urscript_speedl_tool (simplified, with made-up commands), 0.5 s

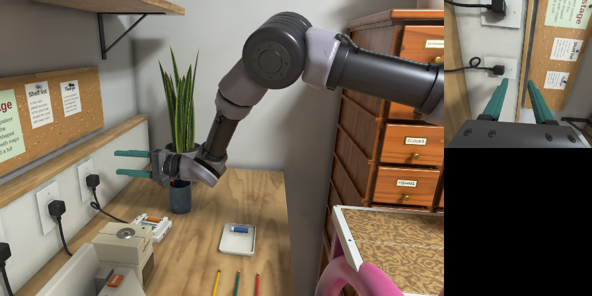R -277 317 812, -99 0 15, 0 -100 1, 43. Camera 508, 0 32 95, 100 -1 0

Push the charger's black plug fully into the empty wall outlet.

halt
